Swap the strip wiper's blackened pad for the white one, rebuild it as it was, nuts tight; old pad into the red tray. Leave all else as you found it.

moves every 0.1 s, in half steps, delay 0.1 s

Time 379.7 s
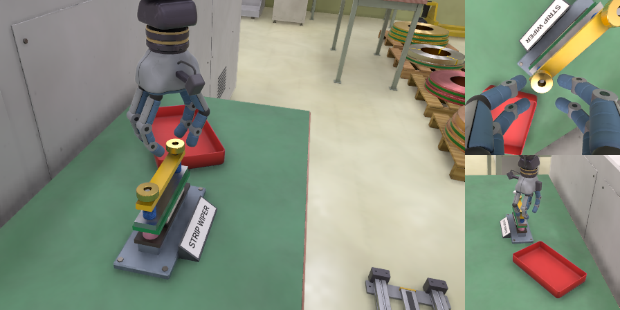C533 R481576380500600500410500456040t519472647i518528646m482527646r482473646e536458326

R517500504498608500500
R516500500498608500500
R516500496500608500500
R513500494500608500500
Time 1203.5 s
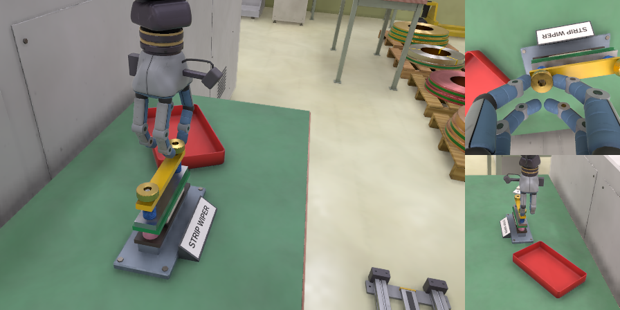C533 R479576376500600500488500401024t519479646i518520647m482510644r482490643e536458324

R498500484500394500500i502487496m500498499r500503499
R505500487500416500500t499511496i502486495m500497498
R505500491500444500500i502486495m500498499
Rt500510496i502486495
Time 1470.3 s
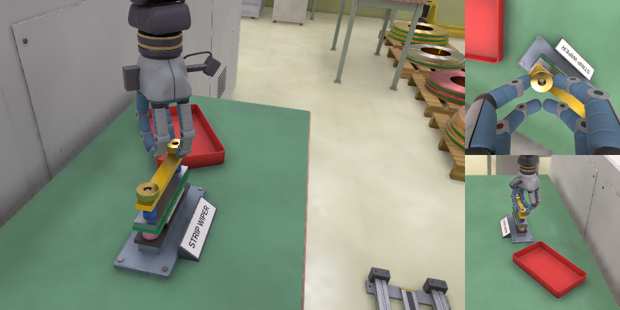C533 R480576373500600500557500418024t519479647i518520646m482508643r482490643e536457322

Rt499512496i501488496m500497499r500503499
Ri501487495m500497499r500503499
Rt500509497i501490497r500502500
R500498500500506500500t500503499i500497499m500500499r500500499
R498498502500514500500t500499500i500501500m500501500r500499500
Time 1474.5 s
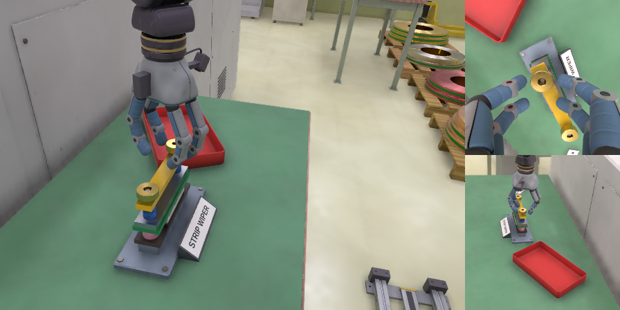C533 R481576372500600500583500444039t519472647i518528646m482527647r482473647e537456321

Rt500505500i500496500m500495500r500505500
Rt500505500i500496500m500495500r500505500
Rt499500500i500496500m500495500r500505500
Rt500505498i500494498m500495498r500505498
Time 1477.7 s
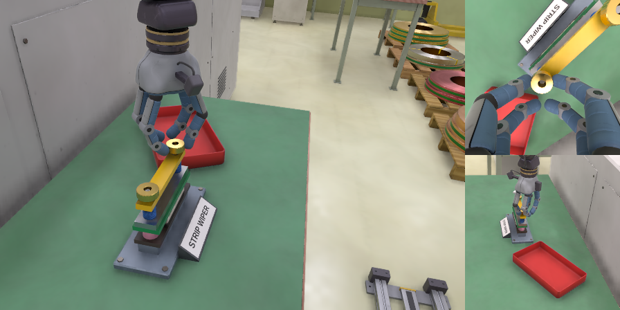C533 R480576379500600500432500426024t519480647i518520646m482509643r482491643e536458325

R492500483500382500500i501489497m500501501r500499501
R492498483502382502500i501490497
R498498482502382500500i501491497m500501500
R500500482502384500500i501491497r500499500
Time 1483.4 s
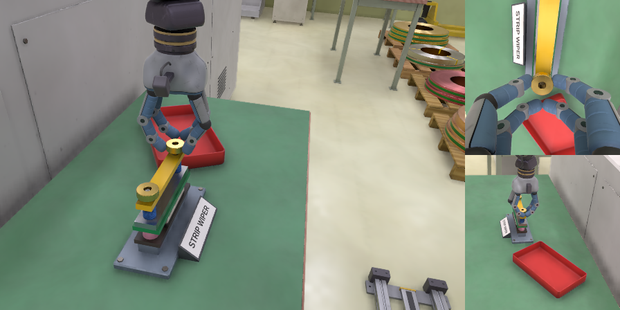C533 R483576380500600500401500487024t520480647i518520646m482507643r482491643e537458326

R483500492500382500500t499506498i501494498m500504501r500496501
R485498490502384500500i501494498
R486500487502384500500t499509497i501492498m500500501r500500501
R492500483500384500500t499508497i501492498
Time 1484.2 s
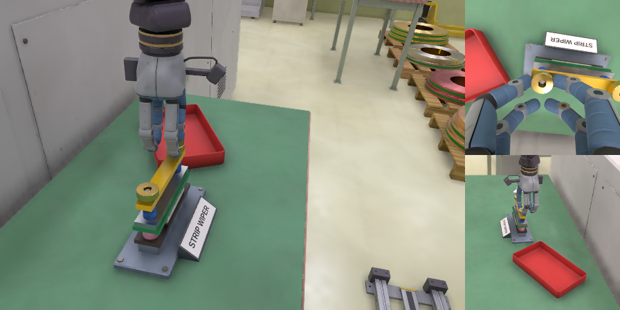C533 R479576376500600500509500400024t519480647i518520646m482509643r482489644e535458324

R503500490500430500500t499511496i502488496m500498499r500502499
R501500492500462500500t499513496i502486496m500496499r500503499
R502500498500484500500t500511496i502488496m500499500r500501500
Rt500509497i502490497m500501501r500499501
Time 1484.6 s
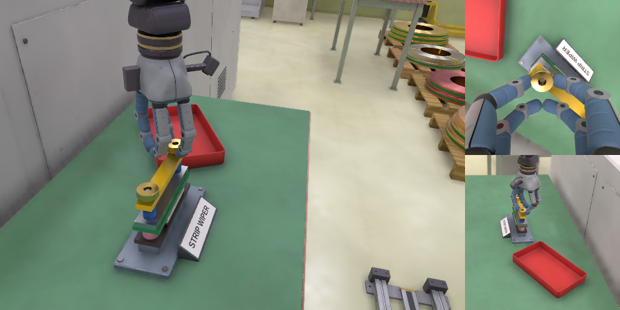C533 R479576373500600500558500418024t518480646i518520646m482506642r482492642e536457322

Ri502489496
R500500500500502500500t500507498i501492498m500501500
R500500500500506500500t500503499i500497499m500499499r500500499
R500500500500514500500t500499500i500501500
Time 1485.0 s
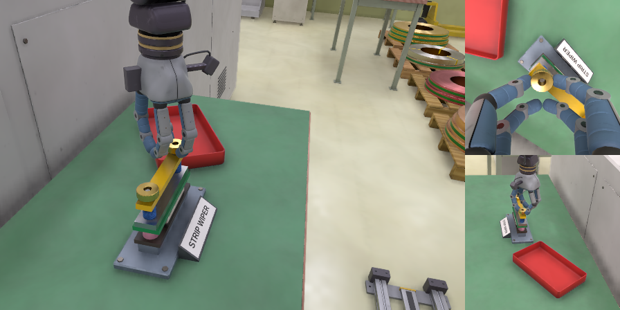C533 R479576373500600500557500418024t519480647i518520646m482508643r482491643e536457322

R498500502500528500500m500501500
R497500506500546500500i500501500r500499500
R497500510500574500500t500500499i500501500r500498501
R498500514500598500500t500498500i500503500m500503501r500496501
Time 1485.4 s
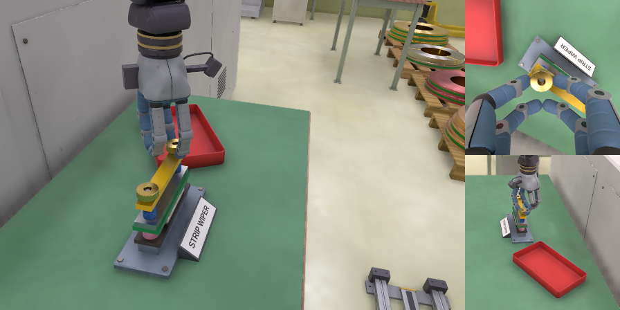C533 R479576374500600500536500407028t519478647i518522646m482508642r482491642e536457323

R500500518498612500500t500494500i500507500m500511502r500489502
R502500518498616500500t500492500m500516503r500485503
R506500517498616500500t500495500i500504500m500516503r500486503
R510502515498616498500t500499500m500511502
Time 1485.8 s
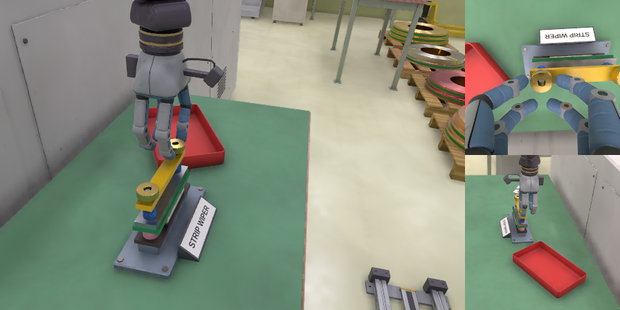C533 R479576378500600500460500408041t519471647i518528647m482519645r482480645e535458325

R514502513498616498500t500502500m500506501r500495501
R513500511500616500500m500503501
R515498506500616500500
R517500504500616500500r500499500
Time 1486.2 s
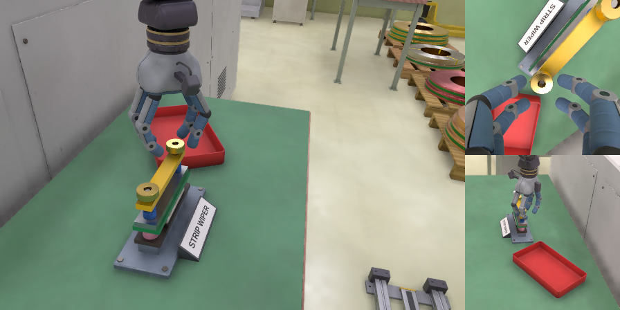C533 R482576380500600500406500466040t519472647i518528647m482527646r482473646e537458326

R518502500498616500500m500501500
R518500496498616500500
R517500492498616500500
R515500490500616498500
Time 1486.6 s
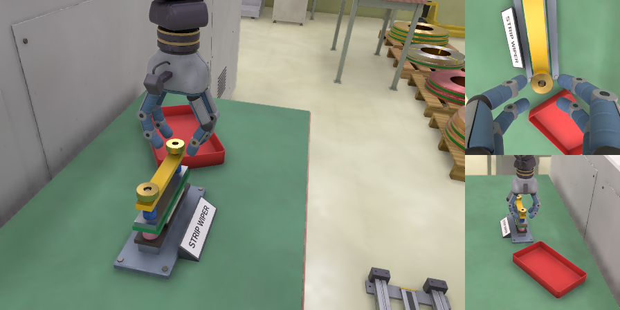C533 R485576380499600500411500545040t519472647i518528647m482528647r482473646e539457325

R511500489500616498500
R508500485500616500500
R506500481498616500500
R502500482498616500500
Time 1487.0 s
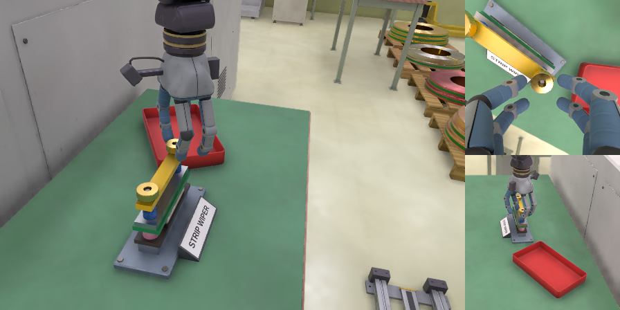C533 R488576377500600501471499596040t519472647i518528647m482528647r482473646e540455323

R498500482498616500500
R496500484500616500500
R492500485500616500500
R488500487498616500500
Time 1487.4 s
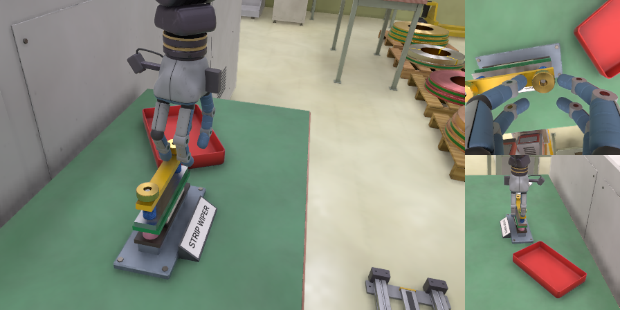C533 R487576374500600500550500587040t519472647i518528647m482528647r482473646e540455321

R486500487498616500500
R485502492498616498500
R483500496500616498500
R482500500500616500500
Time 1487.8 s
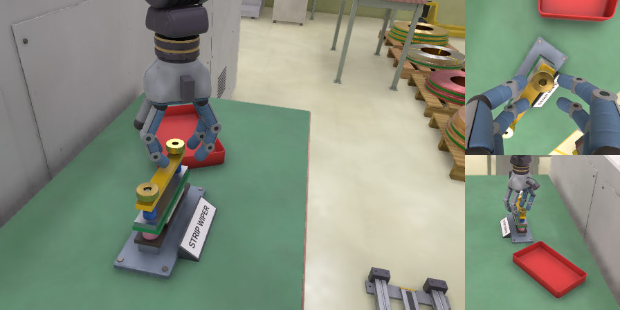C533 R485576371500600500594500533040t519472647i518528647m482528647r482473646e539455321

R482500502500616500500
R484500504498608500500
R490500503498570500500
R496500500500530500500
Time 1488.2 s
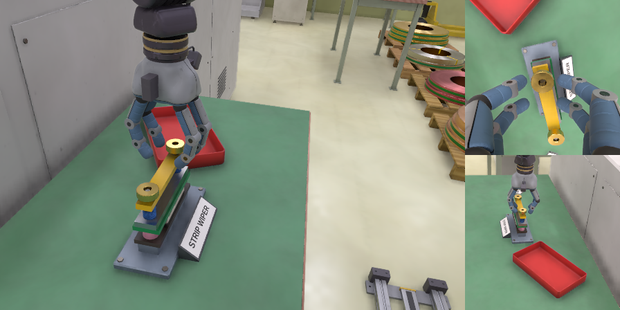C533 R481576372500600500586500449040t519472647i518528647m482528647r482472646e537456322

hold
hold
Rt500502500i500498500m500498500r500501500
Rt500505500i500495500m500495500r500505500
Rt500505500m500491500r500508500
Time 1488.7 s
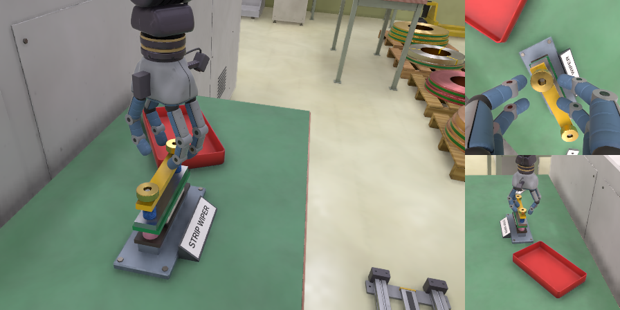C533 R481576372500600500583500444038t519473647i518527647m482528647r482473646e537456321

Rt500505500i500495500m500495500r500504500
Rt500505500i500495500m500495500r500504500
Rt500505500i500495500m500496500r500504500
Rt500502499i500498499m500497499r500502499
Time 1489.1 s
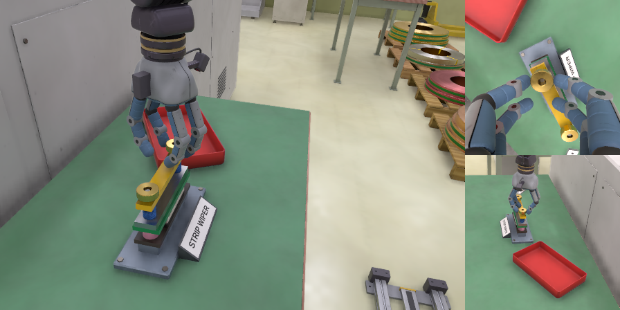C533 R481576372500600500583500444027t519478647i518522647m482521647r482479646e537456321

Rt500506497i500492497m500492497r500508497
Rt500510496i500485495m500487495r500513496
Rt500512496i500484494m500487495r500513495
R500500500500498500500t500512496i500484494m500490496r500510496
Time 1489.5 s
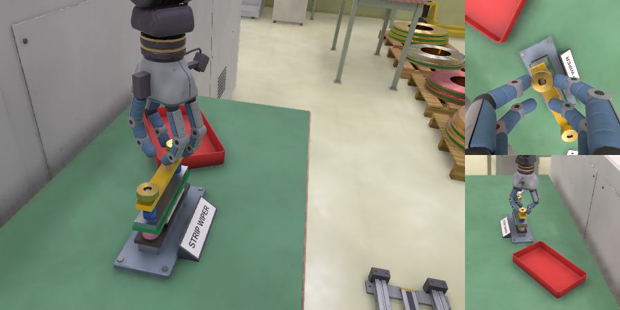C533 R481576372500600500583500445025t519479646i518520646m482511643r482488643e537456322

R502500500500490500500i500484494m500494498r500505498
R504498500500478500500t500512496m500497499
R506498497500460500500
R510500497500440500500
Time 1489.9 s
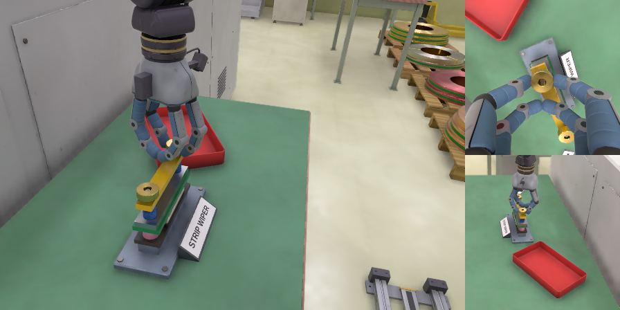C533 R481576372500600500589500454024t519480646i518520646m482506642r482493642e537456321

R514500498500414500500
R516498498500394500500
R516498500502382502500
R516500502502380502500
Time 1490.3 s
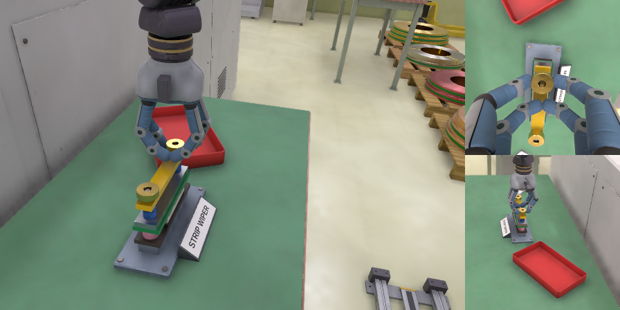C533 R484576372500600500599500514024t520480646i518520646m482506642r482493642e539455321

R515500510502380500500t499510497i500485496m500499500r500501500
R512500515502382500500t499511496i500483494m500497499r500503499
R510500515500382500500m500498499
R508500515500380500500t499510497i501484495m500498500r500502500
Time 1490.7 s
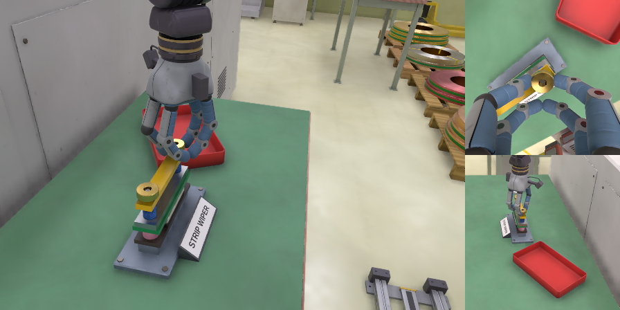C533 R487576374500600501557500582024t519481646i518521646m482506642r482493642e540455322

R506500515500380500500i501486496m500499500r500501500
R500500518502380500500t499509497i501486496m500500501r500500501
R498500516502380500500t499508497i501488496m500501500r500499500
R496500517502380500500t499506498i501490497m500503501r500497501
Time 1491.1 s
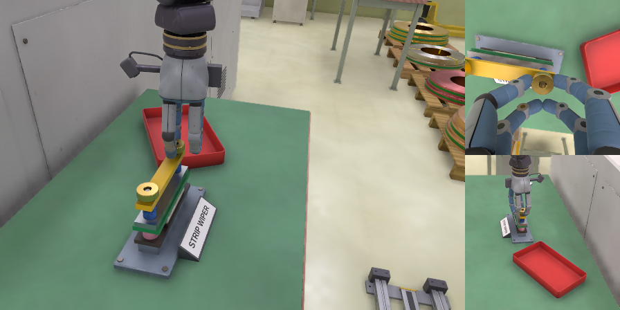C533 R487576377500600500477500597024t519481647i518521646m482507643r482492643e540456323

R492500515500382500500t499505498i501492497m500504501r500496501
R489500513500382500500t499504499i501493498m500505502r500495502
R485500510500382500500i501493498
R483498508502380500500t499507498i501490497m500500499r500500499
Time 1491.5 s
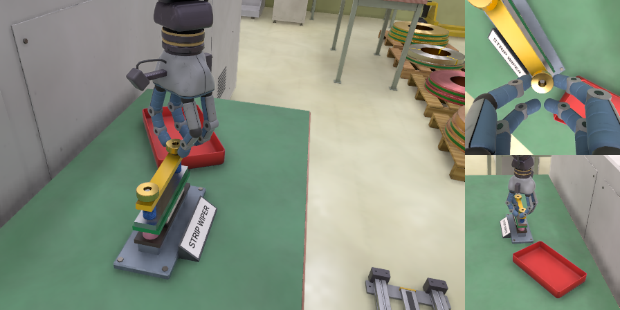C533 R486576379500600500419500558025t519480647i518521646m482510644r482489644e539457325

R482500504502380500500i501491498m500499500r500501500
R482500498502380500500t500505498i501494498m500502500r500498500
R481500496500382502500t500507498i501492498m500500501r500500501
R483500490500382500500t500505498i501494498m500502500r500498500
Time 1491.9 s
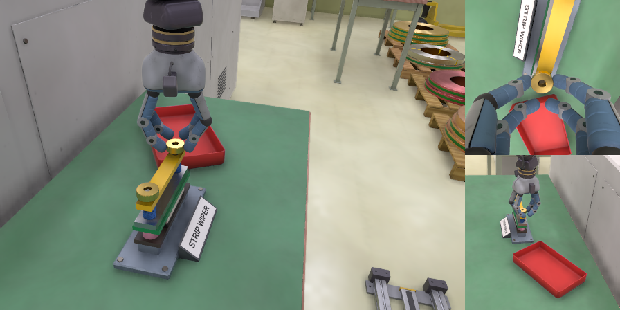C533 R482576380500600500405500469025t519479647i518521646m482512644r482487644e536458326

R485500490502382502500t499507498i501493498m500499500r500501500
R486500485502382500500t499508497i501491497m500498499r500502499
R492498485500382500500t499507498i501494498m500499500r500501500
R494500483500380500500t499508498i501492498m500499500r500501500
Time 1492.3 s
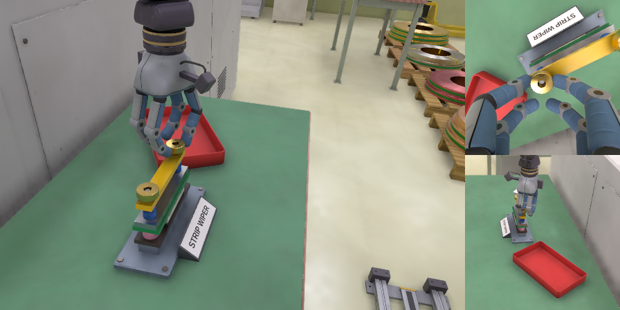C533 R479576378500600500458500409025t519479647i518520646m482511644r482488644e535458325

R498500482500382502500t500509497i501490497m500497499r500502499
R500500482502386502500t500508498i501491498m500499500r500501500
R504500483502404500500t500506498i501494498m500502500r500498500
R505500487500428500500i501493498r500498501
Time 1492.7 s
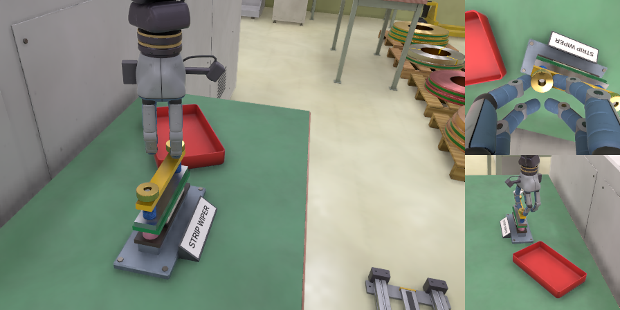C533 R479576375500600500528500404025t519479647i518520646m482509644r482489644e536457323

R501500494500460500500i501493497m500501500r500499500
Ri501494499m500501501r500499501
R500500500500498500500t499508498i501493498m500499500r500501500
Rt499509497i501491497m500497499r500503499
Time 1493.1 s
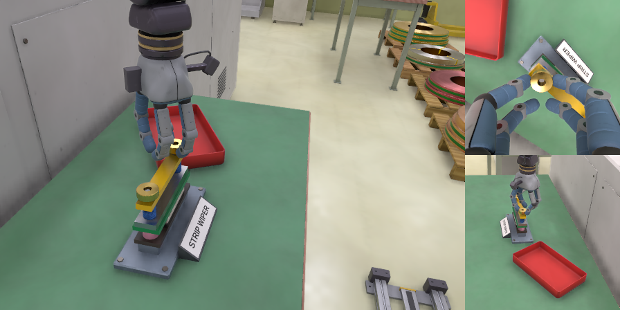C533 R480576373500600500558500419025t519479647i518520646m482512644r482487644e536457322

Rt499507498i501492498
R500500500500506500500t500502499i500497499m500499500r500500499
R498500500500514500500t500499500i500501500m500502501r500497501
R496500502500528500500m500504501
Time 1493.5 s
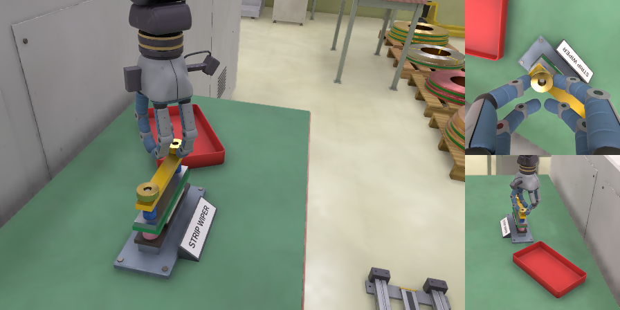C533 R480576373500600500556500417026t519479647i518520646m482510644r482489643e536457322

R497500506500544500500t500499500i500501500r500497501
R497500510498570500500t500499500i500501500m500503500r500497500
R498500514498592500500t500497500i500503500m500504500r500496500
R500500516498604500500t500493499i500507500m500510501r500490501
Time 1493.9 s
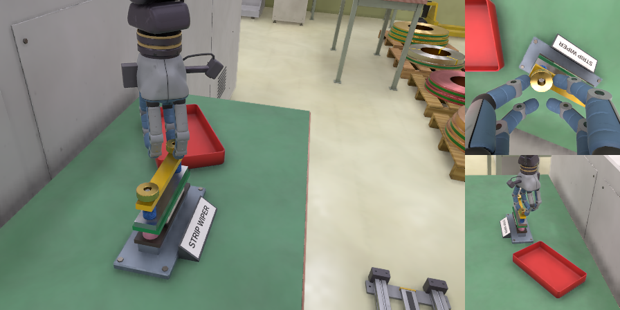C533 R479576374500600500529500404029t519477647i518522646m482513644r482486644e536457323

R502500516500608500500t500494500m500512502r500489502
R506500515500608498500t500497500i500504500m500511502r500490502
R508500515500608498500
R512500513498608500500t500501500m500504501r500496501
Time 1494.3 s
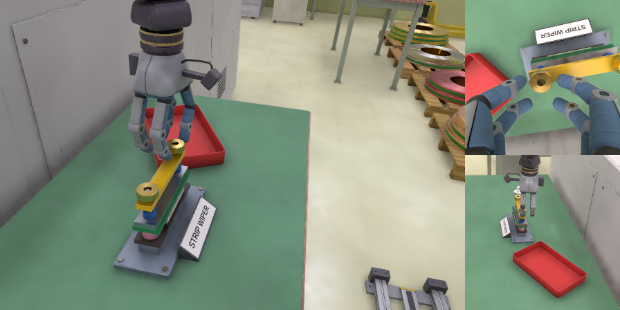C533 R479576378500600500448500414041t519471647i518528647m482525646r482475646e535458325

R513500511498608500500m500502500r500498500
R513500509500608500500
R515502504500606500500
R516500502500606500500
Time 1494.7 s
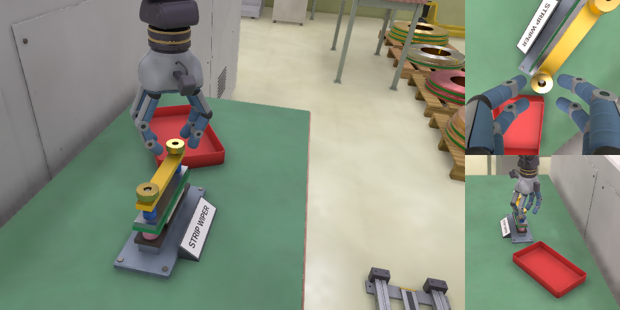C533 R482576380500600500404500473040t519472647i518528647m482528646r482472647e537458326

R516500500498608500500
R516500496498608500500
R515500492498608500500
R513500490500608498500
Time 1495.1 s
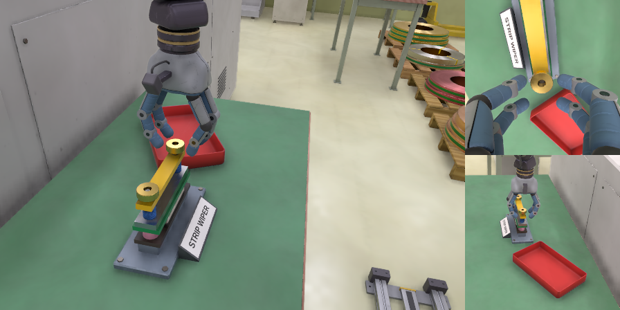C533 R485576380500600500411500546040t519472647i518528647m482528646r482472646e539457325

R511500491500600498500
R505500493500566500500
R504500496
hold
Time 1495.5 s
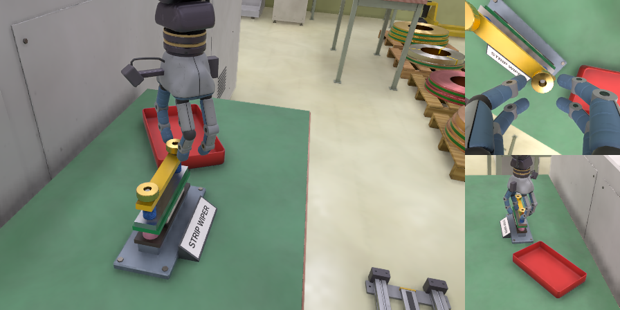C533 R487576378500600500451500587040t519472647i518528647m482528646r482472646e540456324

R500500500
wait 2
Rt500504500i500497500m500497500r500503500
Rt500506500i500495500m500493500r500505500
Rt500506500m500496500
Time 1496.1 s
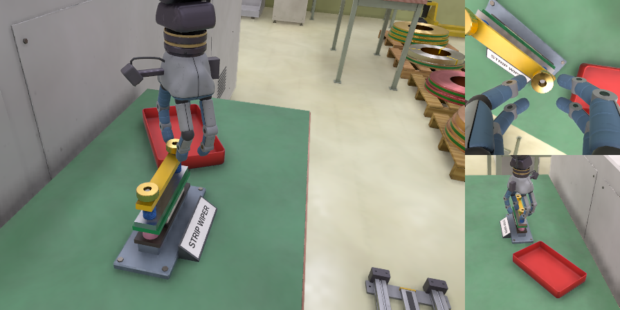C533 R487576378500600500451500587037t519473647i518527647m482527646r482473646e540456324

Rt500506500i500495500m500496500r500505500
Rt500505500i500495500m500496500r500505500
Ri500495500m500496500r500505500
Rt500503499i500497499r500503499
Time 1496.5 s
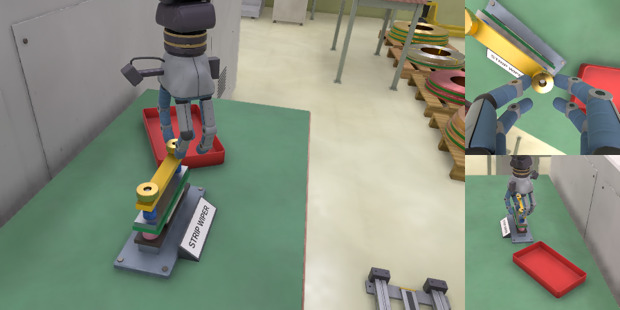C533 R487576378500600500451500587027t519479647i518522647m482521646r482479646e540456324

Rt500508497i500491497m500493497r500507497
Rt500512495i500485494m500487495r500513495
Rt500512495i500484494m500487495r500512495
R500500500500496500500t500513496i500482494m500490497r500510497
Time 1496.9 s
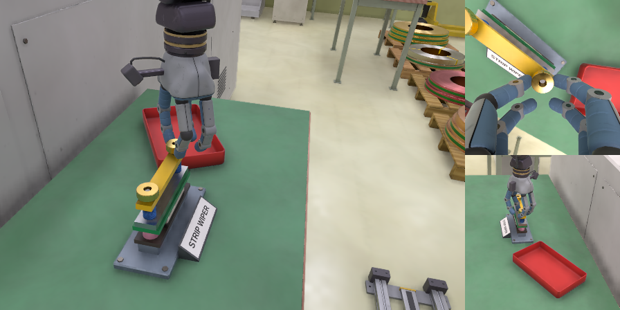C533 R487576378500600500451500587024t519481647i518521646m482512643r482489643e540456324

R498500502500486500500t500513496
R496500504500470500500m500498500r500502500
R495500507500450500500t500511496i500485495m500501500r500500501
R491500507500428500500t500509497i500489497m500503501r500497501
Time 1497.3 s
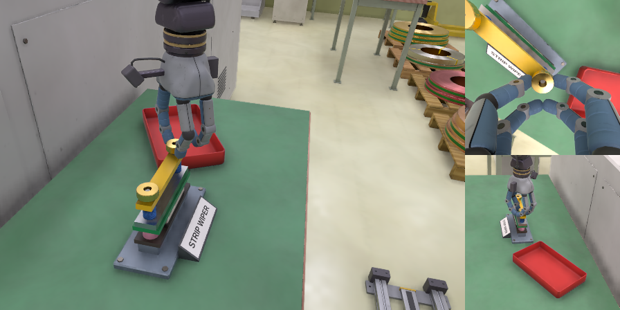C533 R487576379500600500439500579024t519481647i518520646m482507642r482493642e539456324

R489500507500406500500t499507498i500492498m500506502r500494502
R487500508502394500500t499506498i500493498m500507502r500493502
R485498508502390502500t499504498i500495498m500506502r500493502
R482498504502388502500t499505498
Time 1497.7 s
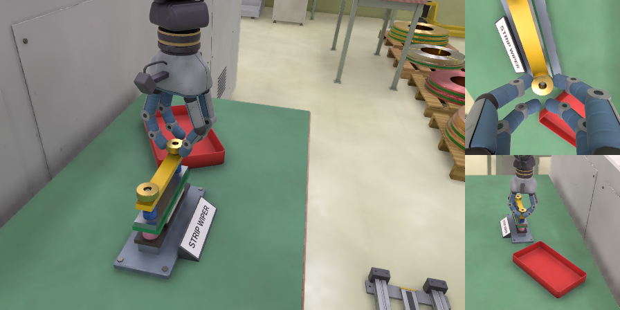C533 R485576379500600500406500535024t519480647i518521647m482512644r482489644e538457325

R482500502500388500500t499507498i500492498m500499500r500501500
R484500498502390500500t499512497i501488497m500494498r500507498
R485500494502390500500t499513496i501487496m500492497r500508497
R485498490502390502500t499513495i501485495m500492497r500508497
